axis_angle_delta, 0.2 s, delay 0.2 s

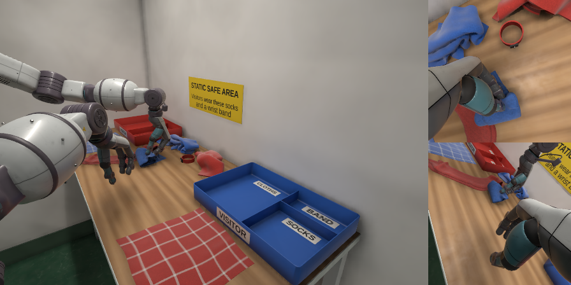R 515 -136 96, 1 0 -100, 75 66 1, 44, tips 21 26 153, 30 90 155, 6 90 154. L 705 80 49, -65 -15 -74, -72 -17 67, 2, tips 18 -47 154, 27 -68 155, 6 -70 153. Base. Camera 382 -884 477, 54 76 -36, 82 -57 1

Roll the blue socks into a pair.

right position: 0.0 0.0 0.0; gripper: 4.4; thumb: 0.0 0.0 0.0; index: 0.0 0.0 0.0
left position: 0.0 0.0 0.3; rotation: 0.28 -0.96 -0.01 1.8; gripper: 3.0; thumb: 0.4 1.5 -0.2; index: 0.2 -1.5 -0.1; middle: 0.0 -1.3 0.2
base: 0.0 0.0 0.0
